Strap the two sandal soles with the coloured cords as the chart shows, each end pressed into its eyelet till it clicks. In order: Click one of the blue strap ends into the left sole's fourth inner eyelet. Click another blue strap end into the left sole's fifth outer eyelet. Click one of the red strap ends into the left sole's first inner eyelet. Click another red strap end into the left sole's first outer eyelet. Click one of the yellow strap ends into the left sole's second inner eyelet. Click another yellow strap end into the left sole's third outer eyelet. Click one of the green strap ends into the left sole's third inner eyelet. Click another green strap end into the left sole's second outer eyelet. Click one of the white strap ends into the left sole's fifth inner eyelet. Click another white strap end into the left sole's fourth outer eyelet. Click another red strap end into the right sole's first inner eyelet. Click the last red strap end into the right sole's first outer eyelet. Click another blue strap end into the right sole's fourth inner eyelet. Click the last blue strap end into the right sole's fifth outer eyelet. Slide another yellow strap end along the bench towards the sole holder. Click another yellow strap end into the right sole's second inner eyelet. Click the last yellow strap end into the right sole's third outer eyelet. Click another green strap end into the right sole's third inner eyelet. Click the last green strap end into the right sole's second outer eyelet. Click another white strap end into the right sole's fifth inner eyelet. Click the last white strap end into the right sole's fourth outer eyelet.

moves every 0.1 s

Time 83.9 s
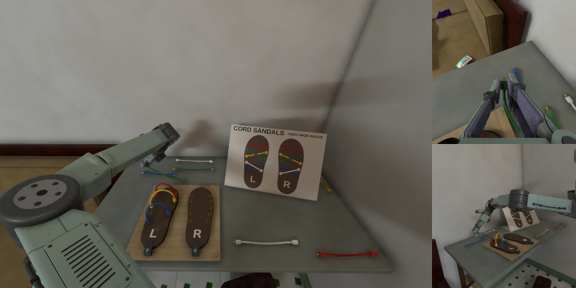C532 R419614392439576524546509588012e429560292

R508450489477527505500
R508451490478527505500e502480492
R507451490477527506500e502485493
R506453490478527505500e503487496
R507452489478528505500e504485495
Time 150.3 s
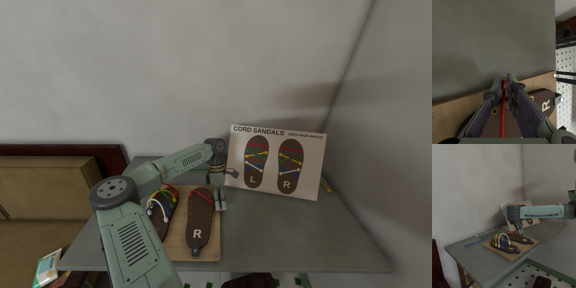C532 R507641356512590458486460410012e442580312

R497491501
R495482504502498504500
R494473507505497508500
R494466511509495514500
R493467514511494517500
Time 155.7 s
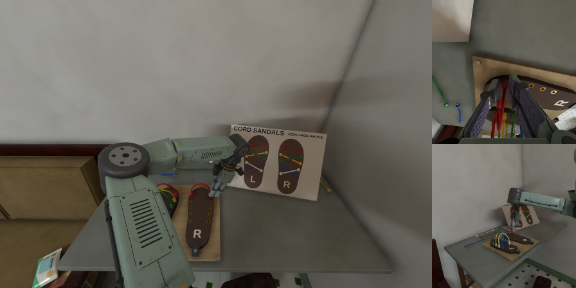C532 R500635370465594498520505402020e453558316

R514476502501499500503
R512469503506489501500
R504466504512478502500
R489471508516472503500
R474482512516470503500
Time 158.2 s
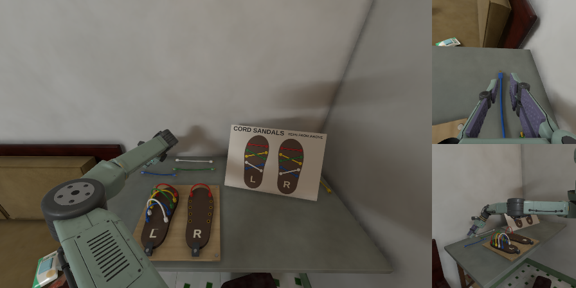C532 R414630406439573531514472595023e432571300

R497526502507494498500
R498515502
R499506501
hold
hold
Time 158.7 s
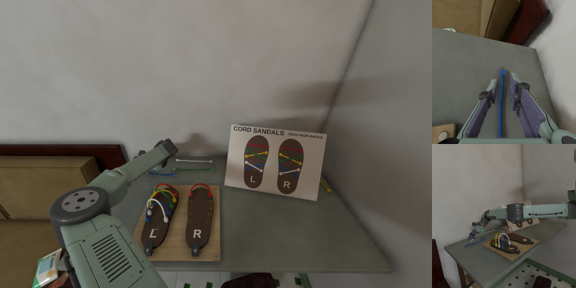C532 R413638407439572532509466594023e432577300

hold
R494502501
R488505503
R483509504
R482512505
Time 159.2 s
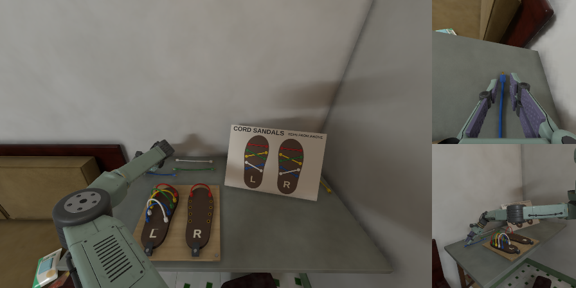C532 R407641408439572532509466594023e432578301

R485512505
R491509504
R495506503
R497504502
hold
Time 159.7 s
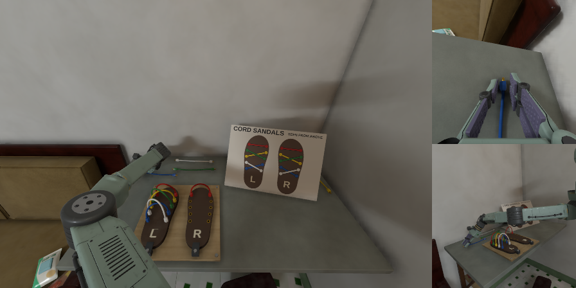C532 R403644410439572532509466594023e433582302

hold
R500501501500501500477
hold
hold
hold
hold
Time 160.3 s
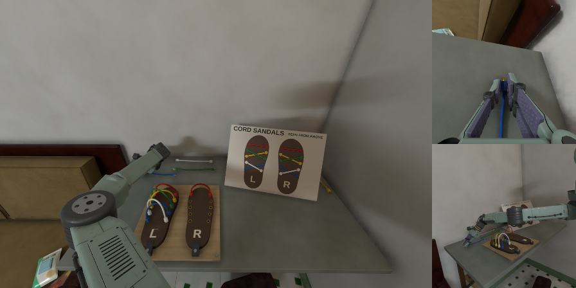C532 R403644410439572533510466594013e433582302

hold
hold
hold
hold
hold
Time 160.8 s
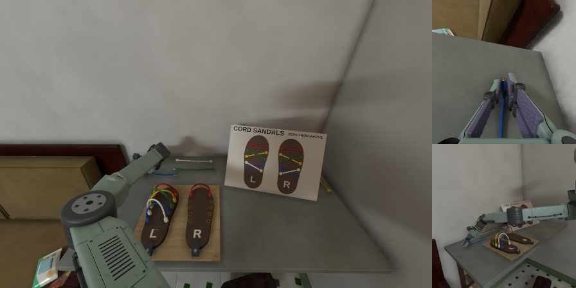C532 R403644410439572533510466594012e433582302

R501498499
R502494499
R506489496
R510485493
R515479489500499497500
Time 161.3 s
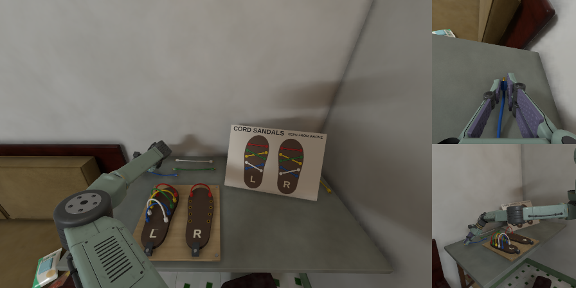C532 R405641409439572533510466593012e432579300

R520473486500498493500
R526468482500498491500
R531464479499498490500
R535463477499498489500
R537462476499498489500
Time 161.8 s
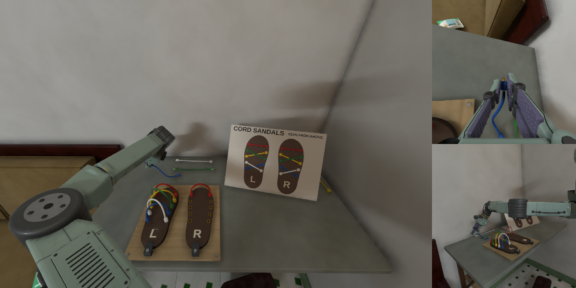C532 R421622399450581532502464593012e427569292

R538462475499498490500
R539461474499498490500
R539461474498498489500
R538461475498498489500
R538462475498498489500
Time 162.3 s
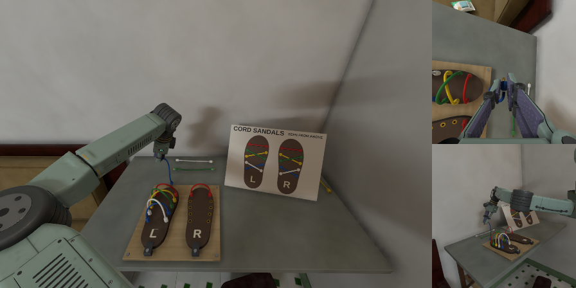C532 R442601385465589530492465593012e426559285

R538461474499498489500
R538463475498498489500
R540464474498499489500
R541469473498500490500
R542474472497501490500
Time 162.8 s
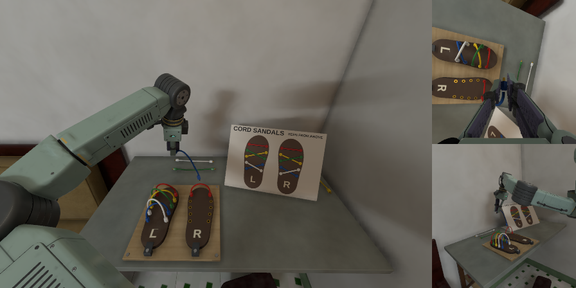C532 R463582371482594528484469594012e427551282

R543480472497503491500
R545485471497505491500
R548491469497506491500
R549495468497507491500
R549498468498508492500
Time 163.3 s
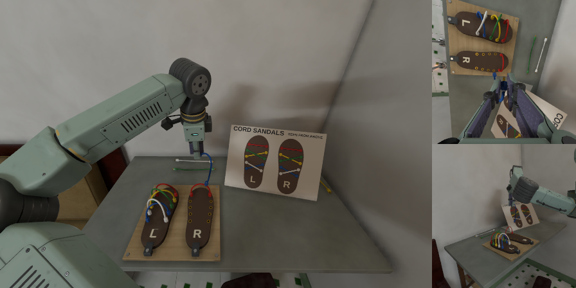C532 R488575355499597525488475596012e428549282

R550500467498508492500
R548505469498508491500e502508510
R545511471498508491500e501513512
R542518473498507491500
R538524475498506491500
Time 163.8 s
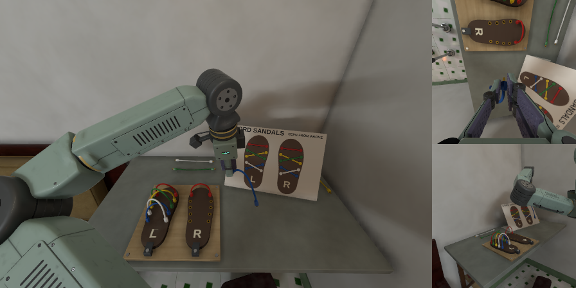C532 R513579339515596522498478598012e429552286

R535533477498504490500
R531540480498502489500
R522544485498501489500e491536501
R514545489498500490500e489543498
R503540494498499491500e488542490
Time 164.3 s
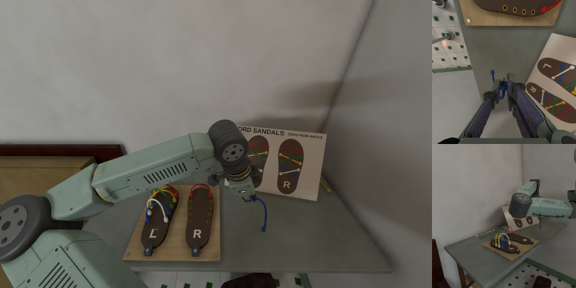C532 R527600330533593519498481598012e425568288

R494536498498498493500e485537481
R483528504498497496500
R473523509498497498500
R464518513498495499500
R458514516497494499500
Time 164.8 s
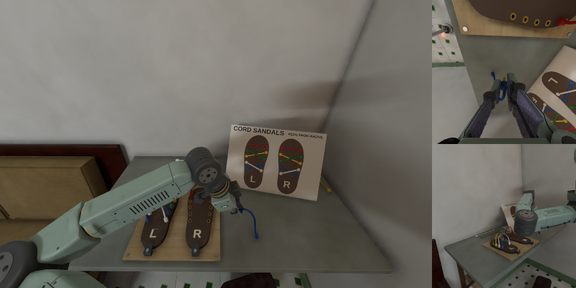C532 R516615332539590517491485598012e418584275

R454512517496492499500
R453513518496490499500
R455514517496490499500e495513476
R456516516496490499500e497513480
R460516514496489499500e499510485
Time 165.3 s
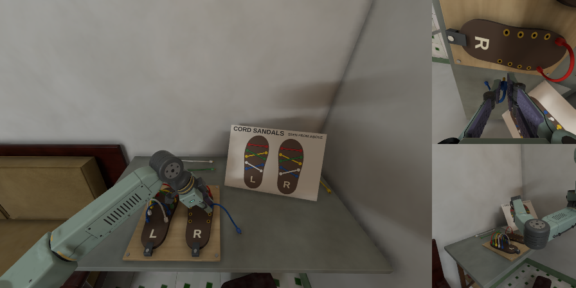C532 R494622340540590517476492597012e415592261

R464517513495489499500e499506489
R471516510496491499500e499506490
R477515508497493499500
R483512505499496500500
R489510503500498501500
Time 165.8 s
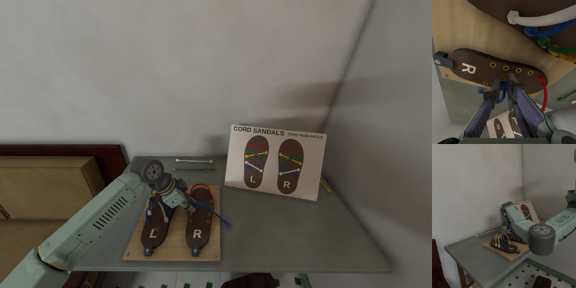C532 R476631346539590517460500592012e415596256

R495506502
R498504501
hold
R500501500
R500500500
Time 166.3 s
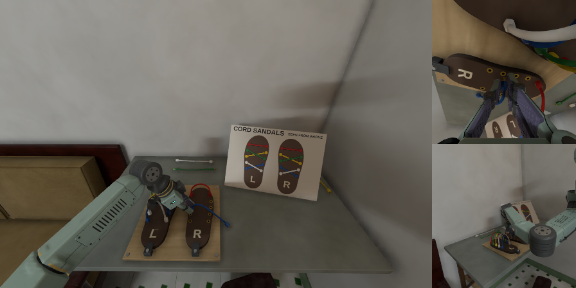C532 R475633347538591517460499592012e415596255

hold
hold
hold
hold
R500502500499500499500
R500505499
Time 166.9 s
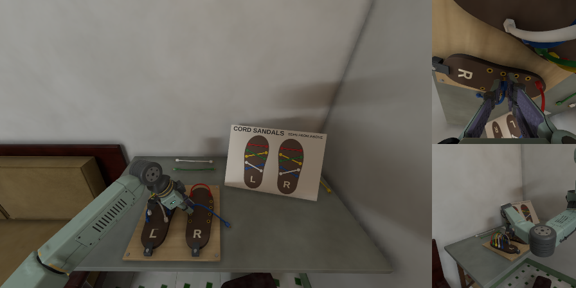C532 R475634347539591517460500592012e415596255

R500506499
R500504500
R500504500
R500505500
R499504499
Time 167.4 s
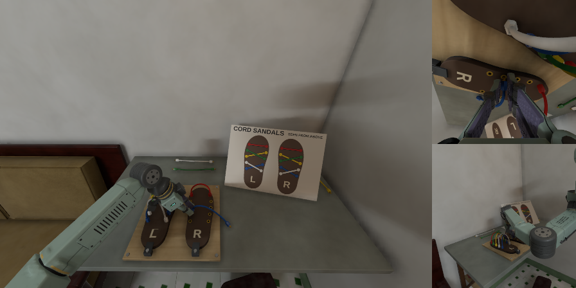C532 R475636346540590517460501592012e415598255

R497504499
R495503499
R494503498
R493503497
R492503497
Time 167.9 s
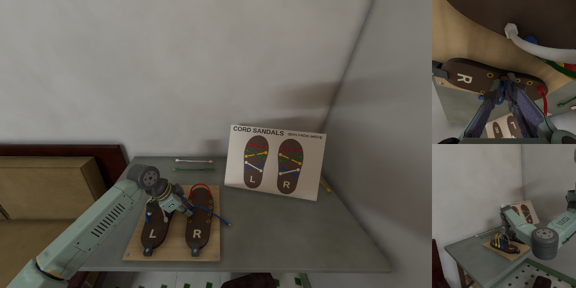C532 R474636346541590517460500592012e415599253

R494504498
R496505499
R497505500
R498506500
R499507500
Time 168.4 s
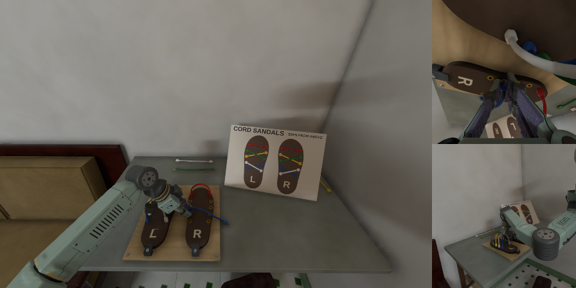C532 R473637345541590517460501592012e415599252

R499508500
R498509500
R498510500
hold
hold
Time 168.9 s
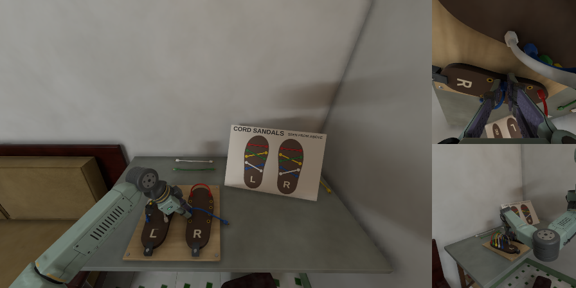C532 R473638345541590517460500592012e415600252

hold
hold
R500504501
R500502501
R501499501
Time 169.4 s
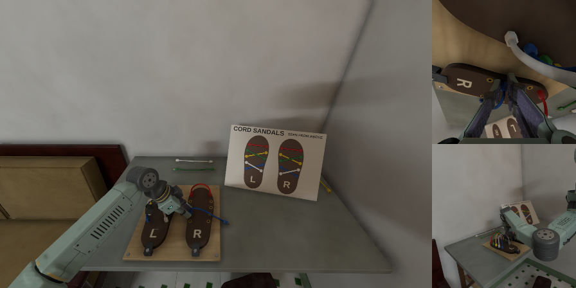C532 R473638345540590517460501592012e415599252

R501498502500500501510
R501498502500500501508
hold
hold
R499499499
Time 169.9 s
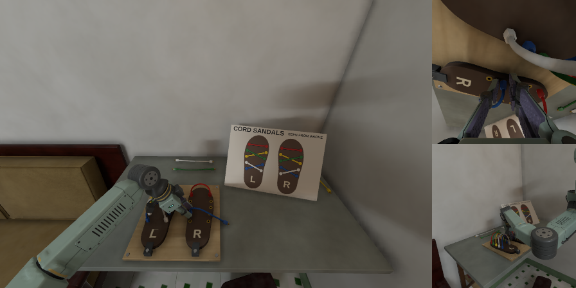C532 R473638346539591516460501592020e415598253

R497497498
R494494498
R489488496
R487483494501502500503
R489480494503511502500
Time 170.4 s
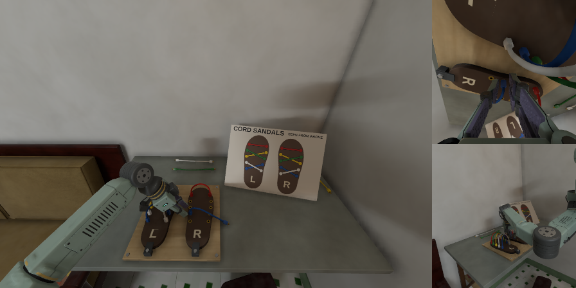C532 R469632344539591517461500592020e415596250

R494481496506522504500
R501483499508530506500e500495512
R506485501508533506500e501496518
R508486502508534505500e502496521
R508485501509534505500
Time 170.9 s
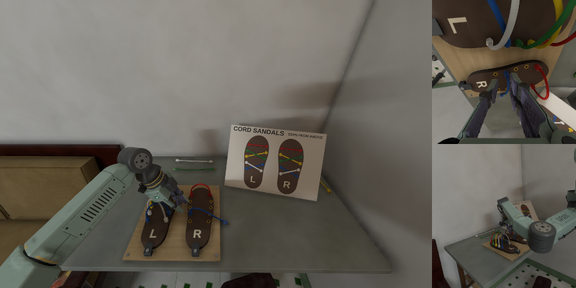C532 R469624343537592510507487599023e415592257

R508486501509534504500
R510488502508535503500
R512492502508535502500
R514496501508534502500
R516499502507534502500e504495518
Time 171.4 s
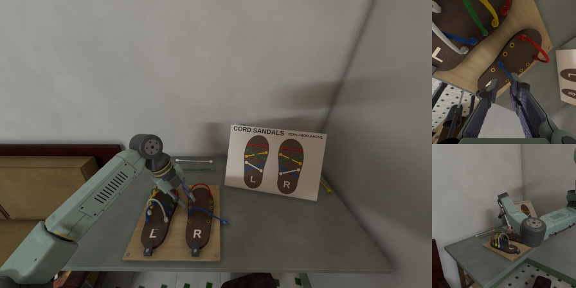C532 R475618344535594500570474566023e416590267

R517500502507535501500e504487518
R517500502507535500500
R517500502507534499500e505493516
R517500502507535498500e505490516
R516500502507535497500e507495518
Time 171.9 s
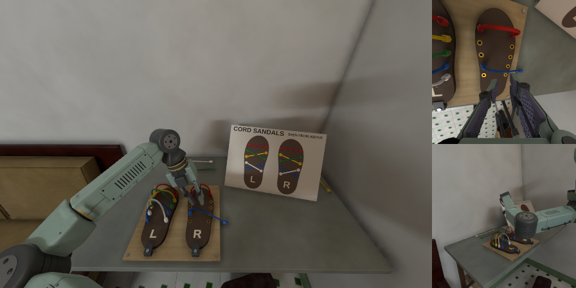C532 R484617345532594491595469506023e419585277

R517500502506535497500e507494517
R517500502506534497500e507488517
R517501501506535496500e507494516
R517500502506535495500e508492517
R515502502506534494500e509495516
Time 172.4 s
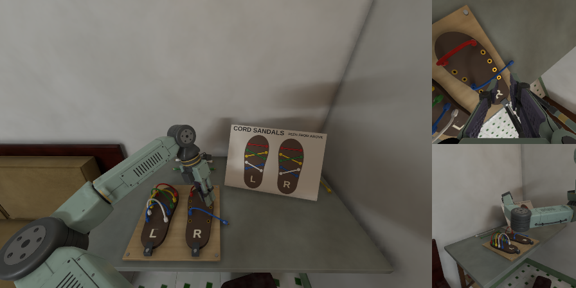C532 R494618346529594481575466443023e423581287

R514505502505534493500e508496515
R513509502505535493500e509498515
R511511502506534493500e508505514
R511514501505535491500e508507513
R510514501504533491500e507502511
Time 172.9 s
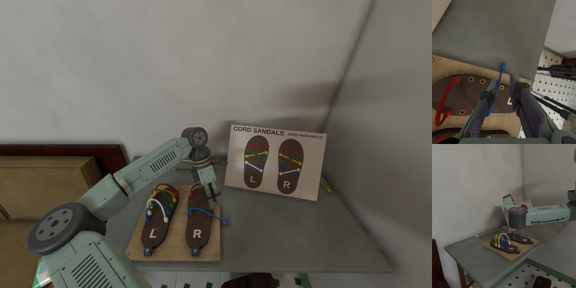C532 R500623347527592472519466408023e428582295

R508516500504525493500e505504507
R507518499503516496500e504510505
R504516498501507498500
R502511498
R501506499
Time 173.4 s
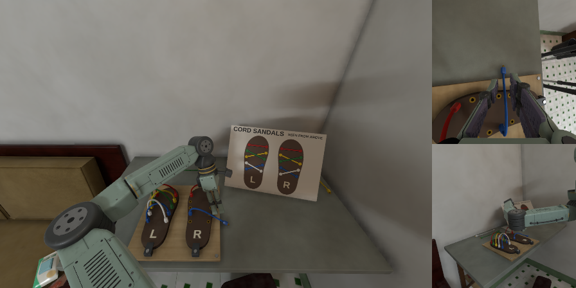C532 R503632347525591468492470405023e430586297

hold
hold
hold
R501503500497498500500
R503506501495496501500
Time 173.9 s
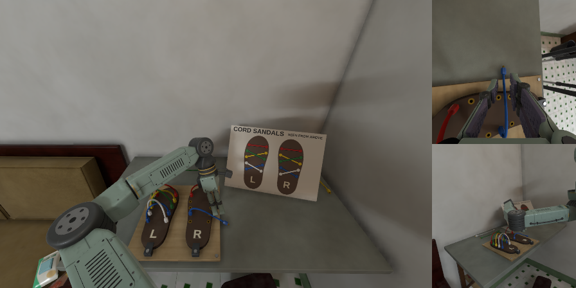C532 R504633347526591466494467406023e430586298

R506511501492495501500
R508515499491494501500
R510518496494496501500
R512518493
R510515493
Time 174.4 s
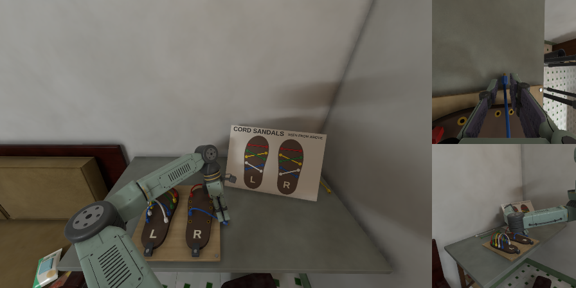C532 R509641345527587459500457410023e433591302

R507512494
R504508496
R502504498
hold
hold
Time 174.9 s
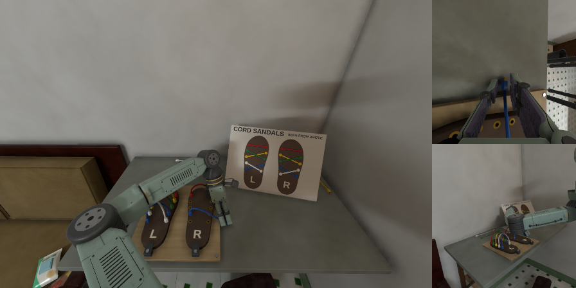C532 R511644343527587459500458409023e433593301

R500500500500499500477
hold
R500500500500500500500
hold
hold
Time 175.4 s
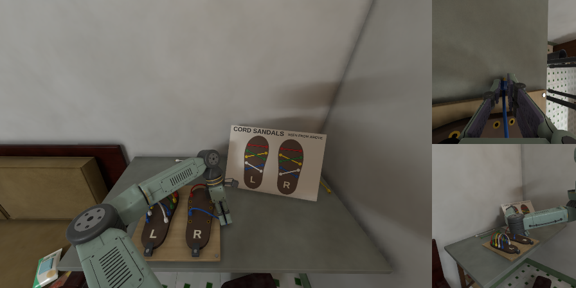C532 R511644343527587460501458409013e433593301

hold
hold
hold
hold
hold
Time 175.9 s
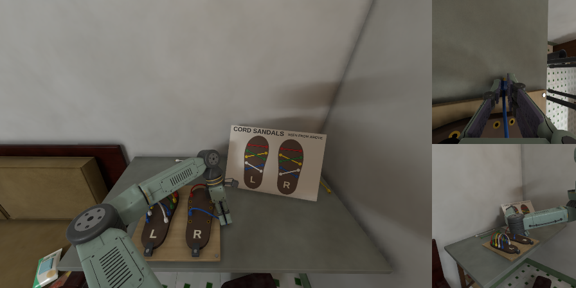C532 R511644343527587459501458409012e433593301

R499496501
R497491501501500501500
R494485499504502504500
R492481498508504509500
R491479497512506514500
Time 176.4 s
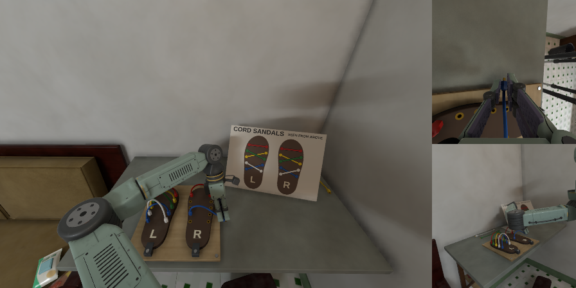C532 R508637343517593467501466406012e432587301

R490480497515508517500
R488485496515509518500
R486488495515508519500
R484493494514508519500e504465498
R483498494513508519500e508457497
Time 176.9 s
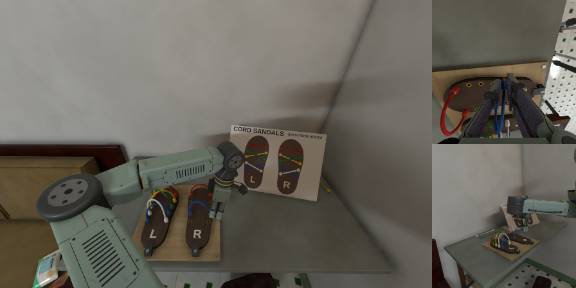C532 R500631340480598493493492401012e433567301

R484502496510507516500e508465498
R487505498507505511500e505481499
R492507500504502506500
R496506500
hold
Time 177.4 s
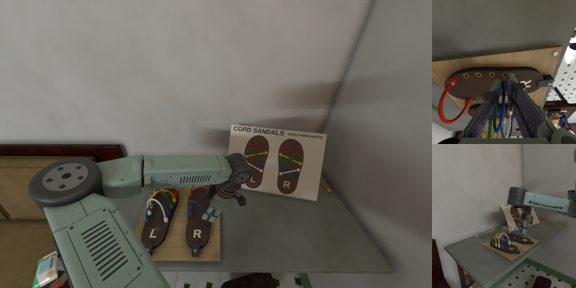C532 R496633340466594504488500401012e436557300

R500501500
hold
hold
R500501500501500500500
R500503499502500499500
R499505499502500499500
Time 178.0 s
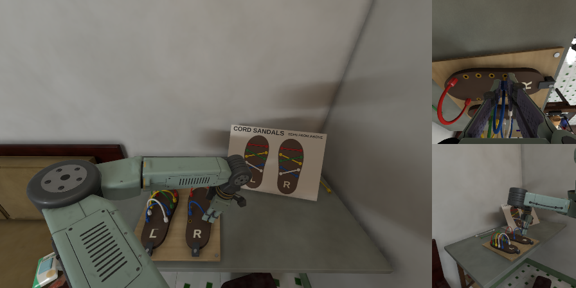C532 R496634339467594506488502401012e436558300

R499505499
R500504500
R500505500
R500505500
R502504500
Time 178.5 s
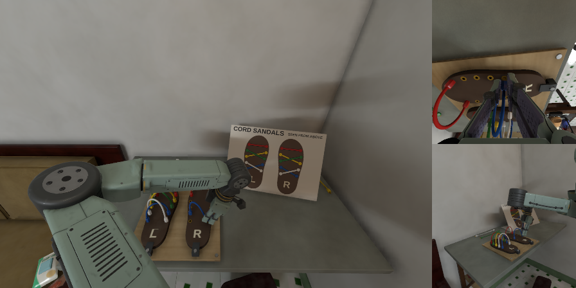C532 R495636339466594506488502401012e435559300

R504504500
R506503500
R507503500
R507503500
R506503500
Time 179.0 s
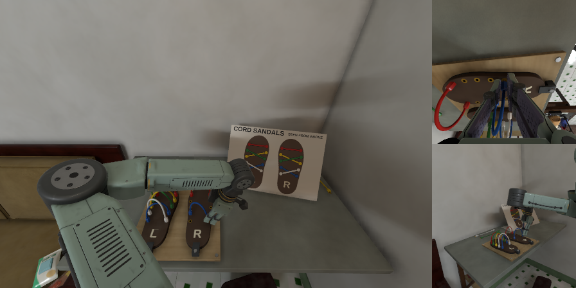C532 R497636339465594506488502401012e437559302

R505504500
R503505500
R502506500
R501506500
R501507500
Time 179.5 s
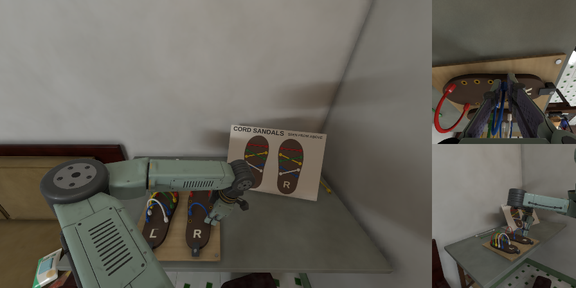C532 R498637339465594506488502401012e437559303

R501508500
R501509501
R501508501
hold
hold
R501504501
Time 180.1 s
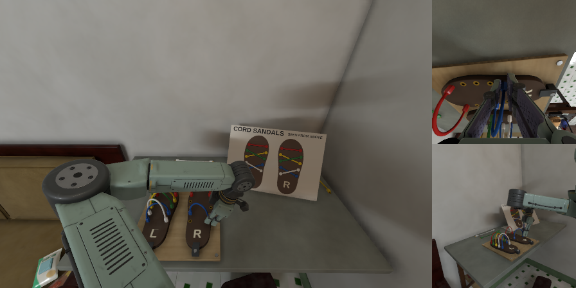C532 R498638339465594506488502401012e437560303

R501502501
R501500502
R501498502500500499510
R501498502501500499508
hold
